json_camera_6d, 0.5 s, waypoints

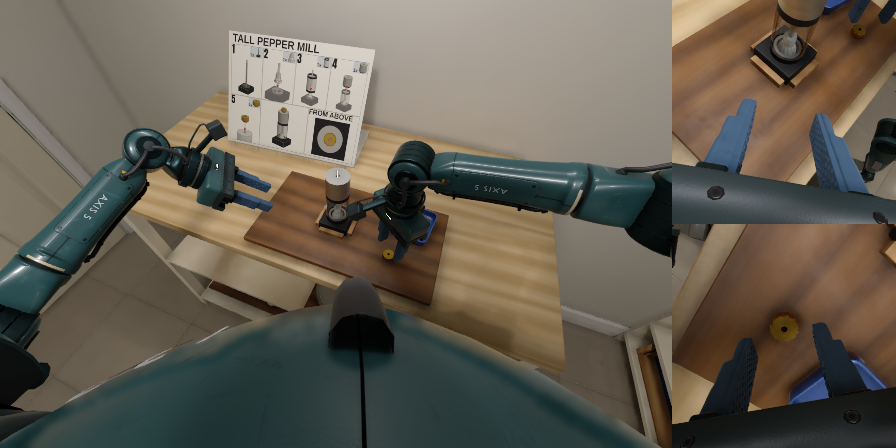R 114 44 590, 0 62 78, -47 -69 55, 45. L -145 -57 575, 75 28 60, 20 77 -60, 44. Base. Head 4 52. Camera 559, 0 -61 -79
{"right": {"position": [0.114, 0.044, 0.590], "rotation": [-0.883, 0.365, -0.294, -0.469, -0.690, 0.551], "gripper": 0.045}, "left": {"position": [-0.145, -0.057, 0.575], "rotation": [0.633, -0.571, -0.523, 0.197, 0.772, -0.605], "gripper": 0.044}, "base": [0.000, 0.000, 0.000], "head": [0.063, 0.911]}

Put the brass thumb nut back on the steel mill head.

{"right": {"position": [0.114, 0.064, 0.616], "rotation": [-0.884, 0.365, -0.293, -0.468, -0.691, 0.551], "gripper": 0.038}, "left": {"position": [-0.145, -0.057, 0.575], "rotation": [0.633, -0.571, -0.523, 0.197, 0.772, -0.605], "gripper": 0.044}, "base": [0.000, 0.000, 0.000], "head": [0.063, 0.910]}
